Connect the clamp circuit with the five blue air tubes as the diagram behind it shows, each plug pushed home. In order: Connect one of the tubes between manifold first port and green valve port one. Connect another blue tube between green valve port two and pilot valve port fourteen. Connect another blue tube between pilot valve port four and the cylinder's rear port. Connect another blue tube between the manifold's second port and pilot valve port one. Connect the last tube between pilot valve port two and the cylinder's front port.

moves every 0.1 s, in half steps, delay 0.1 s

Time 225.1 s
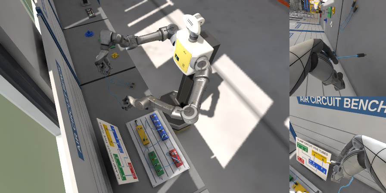C557 R441712434535584458423500436002t518538622i519563624m507549567r489547560e474728532 L460803423432571481526500403014t516471622i518428623m507453581r489456571e578744375

hold
hold
hold
R500498506
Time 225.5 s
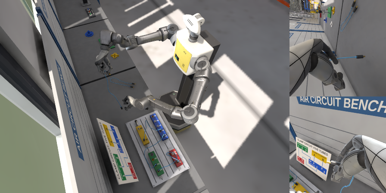C557 R441712434535584458423500436002t518538622i519563624m507549567r489547560e474729532 L460803423432571482526500403014t516471622i518428623m507453581r489456571e578744375

hold
hold
hold
hold
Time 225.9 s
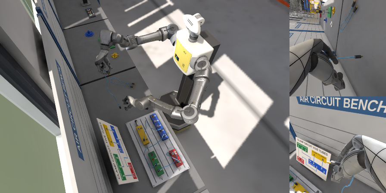C557 R441712435535584458423500436002t518538622i519563624m507549567r489547560e474729532 L460803423432571481526500403014t516471622i518428623m507453581r489456571e578744375

hold
hold
hold
hold
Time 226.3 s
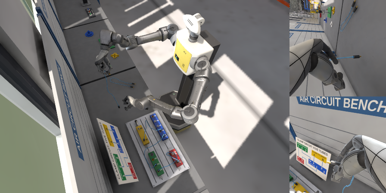C557 R441712435535584458423500436002t518538622i519563624m507549567r489547560e474729532 L460803423432571481526500403014t516471622i518428623m507453581r489456571e578744375

hold
hold
hold
hold
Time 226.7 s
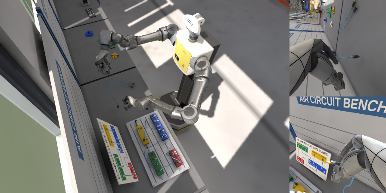C557 R441712435535584458423500436002t518538622i519563624m507549567r489547560e474729532 L460803423432571482526500403014t516471622i518428623m507453581r489456571e578744375

hold
hold
hold
Rt501513495
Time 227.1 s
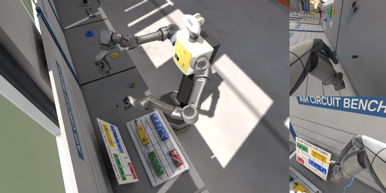C557 R441712435535584458423500436002t518538622i519563624m507549567r489547560e474729532 L460803423432571481526500403014t516471622i518428623m507453581r489456571e578744375

Rt501513495
Rt501513495
Rt501513495
Rt501513495
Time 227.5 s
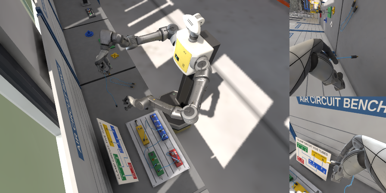C557 R441712435535584458423500436002t518538622i519563624m507549567r489547560e474729532 L460803423432571481526500403014t516471622i518428623m507453581r489456571e578744375

Rt501513495
Rt501513495
Rt501513495
Rt501513495
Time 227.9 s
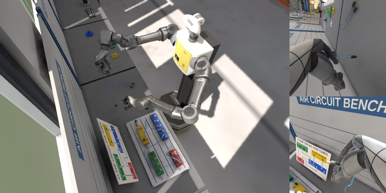C557 R441712435535584458423500436002t518538622i519563624m507549567r489547560e474729532 L460803423432571482526500403014t516471622i518428623m507453581r489456571e578744375

Rt501513495
Rt501513495
Rt501513495
Rt501513495
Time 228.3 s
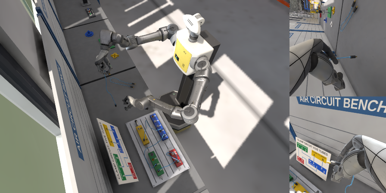C557 R441712435535584458423500436002t518538622i519563624m507549567r489547560e474729532 L460803423432571481526500403014t516471622i518428623m507453581r489456571e578744375

Rt501513495
Rt501513495
Rt501513495
Rt501513495
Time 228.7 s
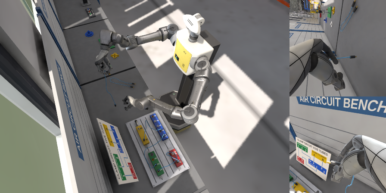C557 R441712435535584458423500436002t518538622i519563624m507549567r489547560e474729532 L460803423432571482526500403014t516471622i518428623m507453581r489456571e578744375

Rt501513495
Rt501513495
Rt501513495
Rt501513495
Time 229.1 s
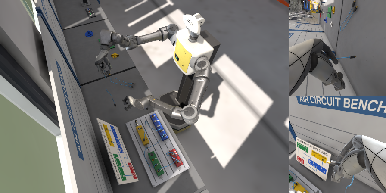C557 R441712435535584458423500436002t518538622i519563624m507549567r489547560e474729532 L460803423432571481526500403014t516471622i518428623m507453581r489456571e578744375

Rt501513495
Rt501513495
Rt501513495
Rt501513495
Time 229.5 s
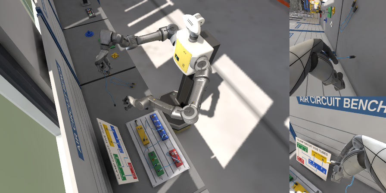C557 R441712435535584458423500436002t518538622i519563624m507549567r489547560e474729532 L460803423432571482526500403014t516471622i518428623m507453581r489456571e578744375

Rt501513495
Rt501513495
Rt500513495
Rt500513495
Rt500513495
R504502505t500513495
R505508507t500513495
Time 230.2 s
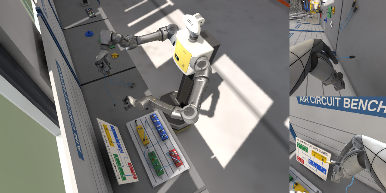C557 R441712435535584458423500436002t518538622i519563624m507549567r489547560e474729532 L460803423432571482526500403014t516471622i518428623m507453581r489456571e578744375

R505518509t500513495
R509530512t500513495
R510544515t500513495
R513552517t500513495
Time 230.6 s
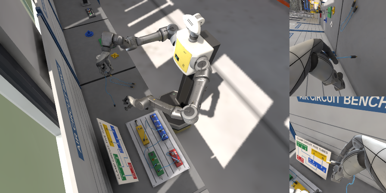C557 R442718436535584458423500436002t518538622i519563624m507549567r489547560e473735535 L460803423432571482526500403014t516471622i518428623m507453581r489456571e578744375

R514554518t500513495
R516556520t500513495e497552527
R518554523500500500500t500513495
R520552529t500513495
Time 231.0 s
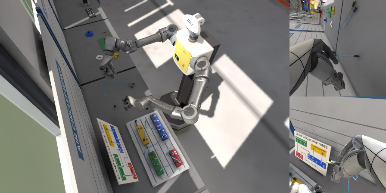C557 R445730439535584457423499436002t518538622i519563624m507549567r489547560e473747540 L460803423432571482526500403014t516471622i518428623m507453581r489456571e578744375

R525552537500496500500t500513495
R531556546500492500500t500513495
R533562558499486498500t501515494i503487493
R536568565501482497500t501517492i503484491
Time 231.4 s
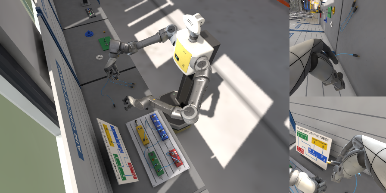C557 R451742448536584459426499433002t518538622i519563624m507549567r489547560e473760550 L460803423432571482526500403014t516471622i518428623m507453581r489456571e578744375

R537574567502478499500t501520491i503481489
R536578570500474500500t502522490i504479488
R536582570500472500500t502525488i505477485
R536582570502474499500t502527487i505474483
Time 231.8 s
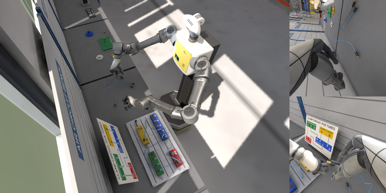C557 R459759462542584465438499421001t518539621i519563624m507549567r489547560e477774564 L460803423432571482526500403014t516471622i518428623m507453581r489456571e578744375

R536582570502474499500t502527487
R534582571501474497500t502527487
R533584569501472497500t502526487
R533584569500472500500t502526487
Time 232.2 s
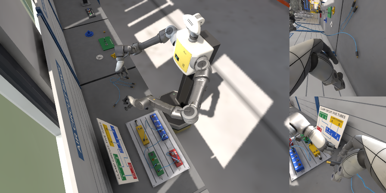C557 R466776476548584474453500412001t518539621i520563624m507549567r489547560e483785578 L460803423432571482526500403014t516471622i518428623m507453581r489456571e578744375

R532584567500474500500t502526487
R532584567500474500500t502526487
R532584567502474499500t502526487 L500498506
R532584567502474499500t502526487 L498500511500496500500
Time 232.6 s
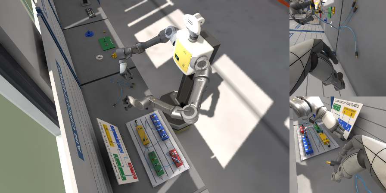C557 R473794490552584483470499405001t518539621i520563624m507549567r489547560e492794591 L460803424432571481526500403014t516471622i518428623m507453581r489456571e578744376

R530578561502476499500t502526487e537528539 L489506528500488500500
R525568555500478500500t502526487 L480514548500478500500
R518550540500484500500t502526487 L464524574500464500500
R513532527502490499500t502524489i504477486 L451532594499452503500
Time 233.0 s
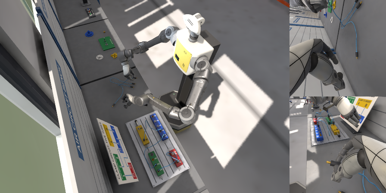C557 R478808501554584491484499401001t518539621i520563624m507549567r489547560e499799599 L456806432436572472540500408014t516471622i518428623m507453581r489456571e573761382

R508516514t501521491i503479488 L443542603499446503500
R505506507500498500500t501516494i503484492m500500499r500500499 L441552602499446503500e415622640
Rt500512496i502488494 L448556588499454503500e427590633
R502496499t500512496 L458554568499464503500
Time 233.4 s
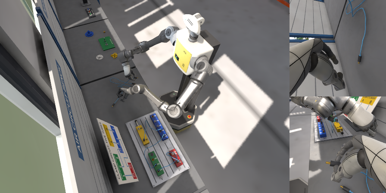C557 R479811503554584492487499401001t518539622i524563624m507549567r489547559e500799600 L445817451450572451569500428014t516471622i518428623m507453581r489456571e558786407

Rt500512495m500500501 L471544541499478503500
Rt501513495r500500501 L484532519499488503500
Rt501513495 L494518507
Rt501513495
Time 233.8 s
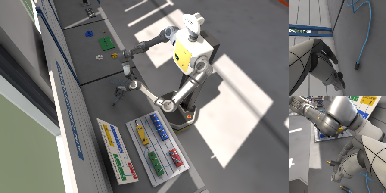C557 R479810503554584492487499401002t518538622i519563624m507549568r489547560e500799600 L440824457455571446577500436014t516471622i518428623m507453581r489456571e554792419

Rt501513495
Rt501513495 L502498499
Rt501513495
Rt500513495
Rt500513495
R505498496t500513495 L503498497
R504498494t500513495
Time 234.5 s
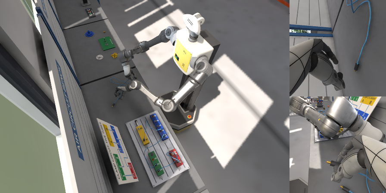C557 R479810503554584492487499401002t518538622i519563624m507549568r489547560e500799600 L440824457455571446577500436014t516471622i518428623m507453581r489456571e554792419

Rt500513495 L503498497
Rt500513495
Rt500513495
Rt500513495
Rt500513495 L496504501500498500500
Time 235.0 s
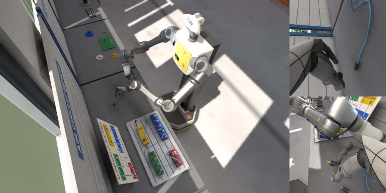C557 R479810503554584492487499401002t518538622i519563624m507549568r489547560e500799600 L440824456455571446577500436014t516471622i518428623m507453581r489456571e554792419

Rt500513495 L488512502500496500500
Rt500513495 L476524505500490500500
Rt500513495 L466536507500482500500
Rt500513495 L464540507500480500500
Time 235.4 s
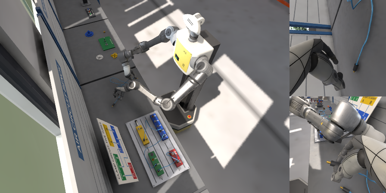C557 R479810502554584492487499401002t518538622i519563624m507549568r489547560e500799600 L435830457459571443581500442014t516471622i518428623m507453581r489456571e550794426

Rt500513495 L472534506500482500500
Rt500513495 L486518503501488502500
Rt500513495 L498506501
Rt500513495 L504500499498498501500
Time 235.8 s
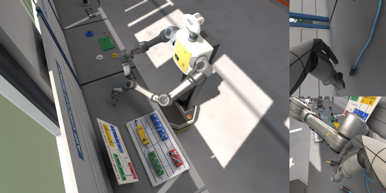C557 R479810503554584492487499401002t518538622i519563624m507549568r489547560e500799600 L431834458465571439586500450014t516471622i518428623m507453581r489456571e547795434

Rt500513495 L504498499
Rt500513495 L502498499500500500500
Rt500513495
Rt500513495 L501504497
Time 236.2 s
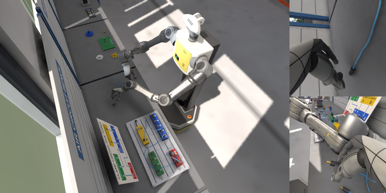C557 R479810503554584492487499401002t518538622i519563624m507549568r489547560e500799600 L431835458465571439587499450014t516471622i518428623m507453581r489456571e547795434

Rt500513495 L499512492
Rt500513495 L495526487
Rt500513495 L490538480501500502500
Rt500513495 L490542480
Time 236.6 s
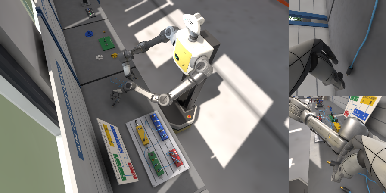C557 R479810503554584492487499401002t518538622i519563624m507549568r489547560e500799600 L430840455465571439587500450014t516471622i518428623m507453581r489456571e547795436

Rt500513495 L493540481
Rt500513495 L496532484
Rt500513495 L498524490
Rt500513495 L498516494
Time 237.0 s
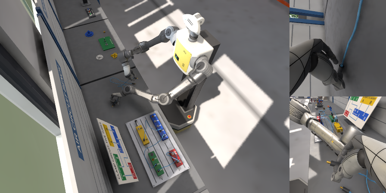C557 R479810503554584492487499401002t518538622i519563624m507549568r489547560e500799600 L428847452465571439587500450014t516471622i518428623m507453581r489456571e547796437

Rt500513495 L500510496
Rt499513495 L501504497
Rt499513495
Rt499513495 Li500499501
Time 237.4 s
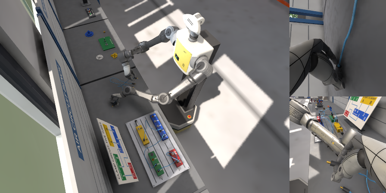C557 R479810503554584492487499401002t518538622i519563624m507549568r489547560e500799600 L428849452464571439586501450014t516471622i518428623m507453581r489456571e547797439

Rt499513495
Rt499513495 Li500500501
Rt499513495 Lt500496500i500503501
Rt499513495 Li501504501
Rt499513495 Lt501495500i501504500
Rt499513495 Lt501495500i501505500
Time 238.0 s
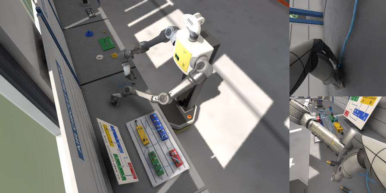C557 R479810503554584492487499401002t518538622i519563624m507549568r489547560e500799600 L427848452464571439586501450010t517467622i518430624m507453581r489456571e547797439

Rt499513495 Li501505500
Rt499513495 Lt501496500
Rt499513495 Lt501496500i501506500
Rt499513495 Lt501496500
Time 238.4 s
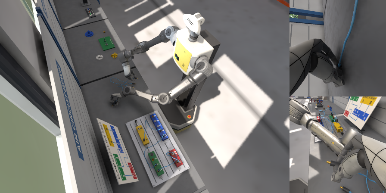C557 R479810503554584492487499401002t518538622i519563624m507549568r489547560e500799600 L427848453464571439586501450004t518463622i518432624m507453581r489456571e547797439

Rt499513495 Lt500499500i501506499
Rt499513495 Lt501493498i502509496m500500499r500500499
Rt499513495 Lt502482493i504519490m500500496r500500497
Rt499513495 Lt503473486i506526483
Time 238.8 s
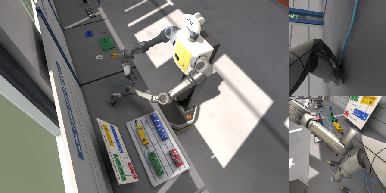C557 R479810503554584492487499401002t518538622i519563624m507549568r489547560e500799600 L427848452464571439586501450001t518460622i519434624m507453580r489456570e547797439

Rt499513495 L505504496t503474487i505526484m500500496r500500497
Rt499513495 L505500496t503474486i505527484m500500497r500500497
Rt499513495 L506490493501498497500t503473486m500500497r500500497
Rt499513495 L508474488502494499500t503473486m500500497r500499497e495490482
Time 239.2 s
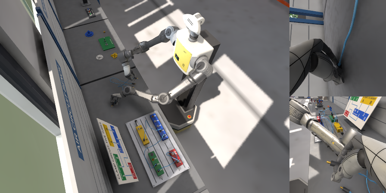C557 R479810503554584492487499401002t518538622i519563624m507549568r489547560e500799600 L427848452464571439586500450000t518460622i519435623m507453575r489456566e547797438

Rt499513495 L514452480507486497500t503476488i505523487m500500497r500499497e494484474
Rt499513495 L520434473512478493500t502481492i503518491m500500497r500499497
Rt499513495 L525426460522466491500t502484493i503514493m500500497r500499497
Rt499513495 L532426449531456490500t502481492i503517491m500500497
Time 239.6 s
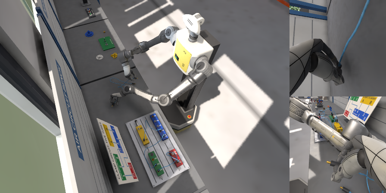C557 R479810502554584492487499401002t518538622i519563624m507549568r489547560e500799600 L430839448474576441592501460000t518460622i518435623m507453571r489455562e547794432

Rt499513495 L536430439535448491500t502479490i504520489m500499497r500499498
R502498495501498502500t499513495 L541434433538444492500t503476488i505522487r500499499
R502494484502494510500t499513495 L545440429537442496500t503473486i505525485
R502488467501490519500t499513494 L548444426539442500500t503472485
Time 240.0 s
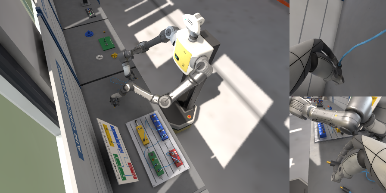C557 R479810502553584493488499401002t518538622i519563624m507549568r489547560e499799598 L438826436497590457600501496000t518460622i519435623m507452567r489454560e548793428

R503482445501484532500t499513494 L551448422538444505500t503472485
R504478426500478545500t498513495 L553450422537444507500t503473486i505526484
R502474411499474554500t499514495i503487494 L555456421534444510500t503473486e524508478
R504472404494472558500t499517493i503484491 L555458421534442515500t504473486e528512478
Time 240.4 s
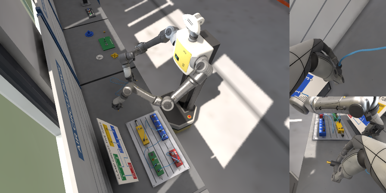C557 R478807490531595499501499400002t518538621i519563624m507549568r489547560e491794587 L448816421505599484594501535000t518460622i519435623m507452567r489454560e553795423

R503472402491470559500t499520491i503481489 L557460420533442519500t503472485
R504474404489470560500t500522490i504479488 L560460421532442522500t504472485
R503474407484470560500t500525489i505476486 L562462422528444523500t504472485
R501476408479470557500t501527487i504474484 L561466425525444527500t504472485
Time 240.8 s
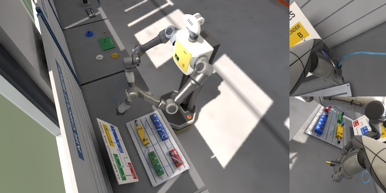C557 R476802470490599496523499403001t518539621i520563624m507549568r489547560e486790571 L459808406492599507572501569000t518460622i519435623m507452567r489454560e561800421

R499478408477470556500t501527487 L563468424520444531500t504472485
R499480408474470555500t501527487i505474483e509506451 L561468425519442531500t504472485
R498480411471470554500t501527487 L562470427515442533500t504472485
R496482412467470553500t500527487 L563472429511442534500t504472485
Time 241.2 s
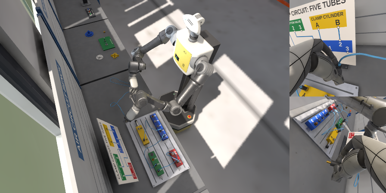C557 R474798450456587476544497410001t518539621i519563624m507549568r489547560e487790561 L470801391466593514540500592000t518460622i519435623m507452567r489454560e569807423

R495482416466472550500t501527487 L564474428507444536500t504472485e534530517
R496484424467474543500t501527487 L561474431504444537500t504472485e531528518
R496488439472478534500t501527487 L555478438500448534500t504472485e525524520
R496492456477484524500t501527487 L548480447499454530500t504472485e517518521
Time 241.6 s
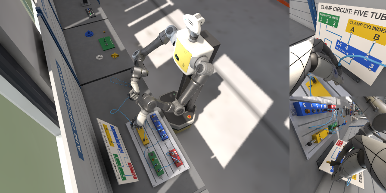C557 R472793431439561450562497421001t518539621i520563624m507549568r489547560e489792556 L481795375440580501502500600000t518460622i519435623m507452567r489454560e575813426

R495496476484492515500t501527487 L537486462498466522500t504472485
R497498493491496505500t501527487 L524490478497478514500t504472485
R500498500496498501500t500523489i504477486 L511494489497488508500t503473486i505524486
Rt499518492i503482490m500500499r500500499 Lt503478490i504520490m500499499r500499499
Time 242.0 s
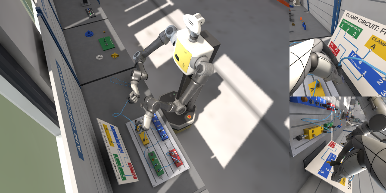C557 R471792426437551441566496425001t518539621i520563624m507549568r489547560e490793555 L487792367431571486481500598000t518460622i519435623m507452567r489454560e577815429

Rt498512495i502488494m500500498 L503498501t502484492i503515493
Rt498512496m500500499 Lt502487494i502512495
Rt498513496 Lt502487494
Rt498513495m500500501r500500501 Lt502487495m500500501r500500501
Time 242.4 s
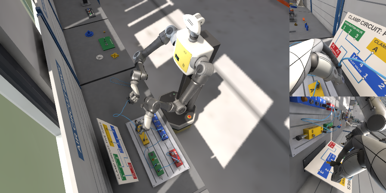C557 R471792426437551441567496425002t518538622i520563624m507549566r489547559e490793555 L488792367431571485480500598001t518460622i519435624m507451566r489453559e577815429

R501498504t498513495
R500498506t498513495 L500496504
Rt498513495
Rt498513495
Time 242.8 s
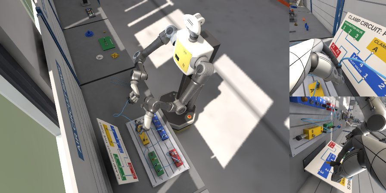C557 R471792427437551441567496425002t518538622i520563624m507549567r489547560e490793556 L487792367431571485480500598001t518460622i518435624m507451567r489453560e577815429

Rt499513495 L501498504
Rt499513495
Rt499513495 B499502502
Rt499513495 B496512511
Rt499513495 B490527525
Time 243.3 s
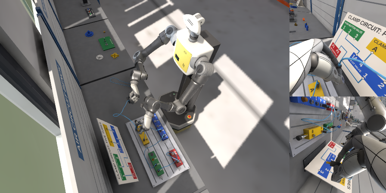C557 R471792426437551441567495426002t518538622i520563624m507549567r489547560e491793554 L488792367431571485479501598001t518460622i518435624m507451567r489453560e580815428

Rt499513495 B484541539
Rt499513495 B480549547
Rt499513495 B479552550
Rt499513495 B480548546
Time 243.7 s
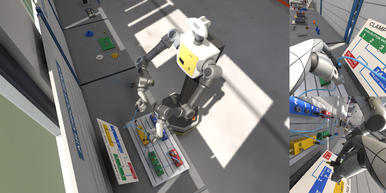C557 R498792398445551434575496434002t518538622i520563624m507549567r489547560e504793525 L521792341433571477468500595001t518460622i518435624m507451567r489453560e607815412

Rt499513495 L493494509500500500500 B484538537
Rt499513495 B491523523
Rt499513495 Lt502486494r500501500
Rt499513495 L490498508
